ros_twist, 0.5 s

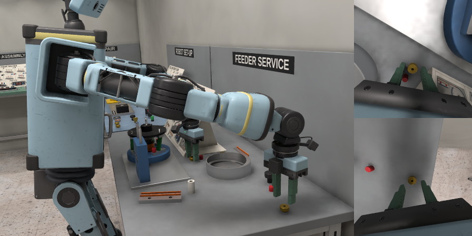R 522 -522 49, -1 0 -100, 27 -96 0, 41. L 401 -52 18, 0 0 -100, -28 96 0, 41. Base. Camera 57 -1256 494, 23 94 -24, 97 -25 -6

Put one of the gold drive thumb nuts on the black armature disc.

right_twist: {linear: {x: 0.000, y: 0.000, z: 0.000}, angular: {x: 0.00, y: 0.00, z: 0.00}}
right_gripper: {position: 0.041}
left_twist: {linear: {x: -0.001, y: 0.001, z: -0.005}, angular: {x: 0.00, y: 0.00, z: 0.00}}
left_gripper: {position: 0.001}
cmd_vel: {linear: {x: 0.000, y: 0.000}, angular: {z: 0.000}}
